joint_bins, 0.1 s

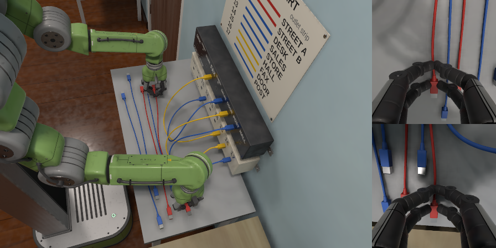R joints 15 -10 21 80 144 111 122, 413 -290 32, 0 0 -100, 99 11 0, 0, tips 19 -2 146, 18 7 146, -18 11 146, -18 -12 146. L joints -3 -27 61 47 29 -96 26, 423 178 31, 0 0 -100, -99 11 0, 0, tips 19 4 147, 18 -5 146, -18 -11 146, -18 12 146. Torso joints 801. Base. Camera 254 -530 925, 23 49 -84, 95 -29 10

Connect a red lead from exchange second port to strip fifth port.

125 120 136 136 120 142 114 0 128 128 128 128 128 128 128 128 128 128 128 128 125 121 135 133 131 121 126 0 128 128 128 128 128 128 128 128 128 128 128 128 128 128 128 128
